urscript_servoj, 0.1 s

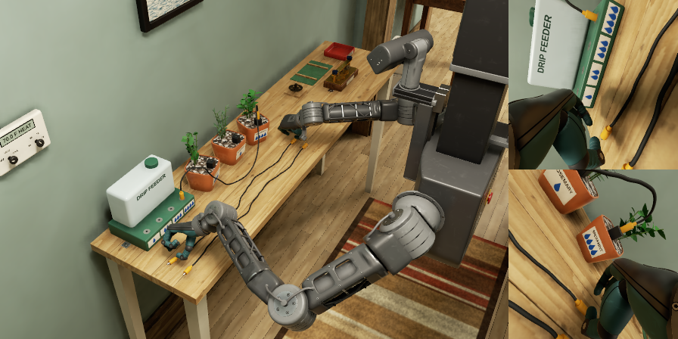R joints 58 47 -64 91 25 -75 36, 655 -339 29, 4 -44 -90, 100 0 4, 12, tips 18 28 106, 18 66 108, 7 43 74, -10 40 66. L joints 43 45 -44 90 12 -71 13, 666 395 33, 13 60 -79, -98 17 -4, 11, tips 18 -28 106, 17 -66 107, 6 -43 74, -10 -40 66. Torso joints 303. Base. Camera -135 1182 1239, 42 -66 -63, -85 -53 -2
servoj([1.0089, 0.8210, -1.1209, 1.5895, 0.4405, -1.3100, 0.6251]) # right
rq_move(223) # right
set_thumb([0.018, 0.028, 0.106]) # right
set_index([0.018, 0.066, 0.108]) # right
set_middle([0.007, 0.043, 0.074]) # right
set_ring([-0.010, 0.040, 0.066]) # right
servoj([0.7446, 0.7774, -0.7650, 1.5765, 0.2153, -1.2346, 0.2239]) # left
rq_move(225) # left
set_thumb([0.018, -0.028, 0.106]) # left
set_index([0.017, -0.066, 0.107]) # left
set_middle([0.006, -0.043, 0.074]) # left
set_ring([-0.010, -0.040, 0.066]) # left
set_torso([0.303])
set_base([0.000, 0.000, 0.0000])

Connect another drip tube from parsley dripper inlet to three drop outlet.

servoj([0.9836, 0.8082, -1.1327, 1.5597, 0.4148, -1.2742, 0.6434]) # right
set_thumb([0.018, 0.027, 0.107]) # right
set_middle([0.007, 0.043, 0.073]) # right
set_ring([-0.010, 0.040, 0.065]) # right
servoj([0.7222, 0.8034, -0.7932, 1.5657, 0.2359, -1.1360, 0.2080]) # left
rq_move(224) # left
set_thumb([0.018, -0.028, 0.107]) # left
set_torso([0.305])
set_base([0.000, 0.000, -0.0001])
